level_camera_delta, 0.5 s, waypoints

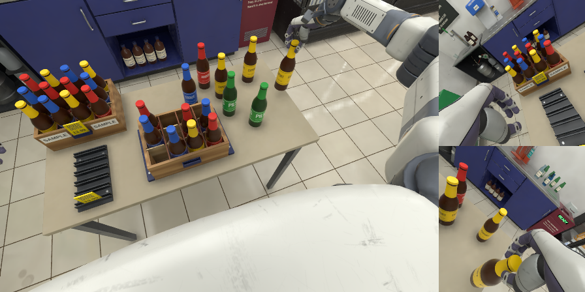R 280 486 706, 1 100 -1, -47 1 88, 21, tips 16 27 124, 24 63 125, 6 64 125, -9 40 59, -21 40 53. L -531 431 217, 0 100 0, 51 0 -86, 13, tips 15 -33 125, 24 -61 126, 7 -61 126, -10 -40 66, -21 -39 59. Base. Head -20 61. Camera 744, 0 87 49, 100 0 0

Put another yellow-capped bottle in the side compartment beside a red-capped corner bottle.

R489370495500512500485t502526491i498488496m499487495r499502498l500501498 L500500499500500500500t500499500i500501500m500500500l500500500
